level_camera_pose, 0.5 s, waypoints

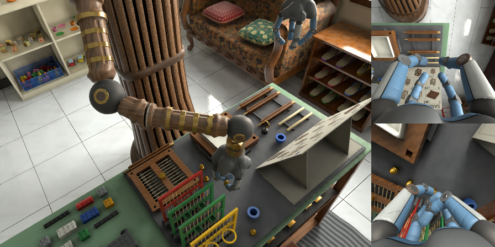R 85 906 544, -11 99 -2, 35 2 -94, 10, tips 0 -10 173, -26 0 112, -1 20 180, 16 0 145. L 380 622 1002, 0 100 0, 16 0 99, 46, tips 0 33 179, 33 0 179, 0 -33 179, -33 0 179. Base. Camera 973, -5 73 68, 100 7 0
R521727386489599498535502406010t500500500i500500500m500500500r500500500 L595656501500600500516500599046t500500500i500500500m500500500r500500500 B500500500

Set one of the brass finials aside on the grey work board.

R524729383490599497535500406000t500508495i500500502m500489495r506500493 L595655501501600499515500599046m500500501r500500501 B500499500
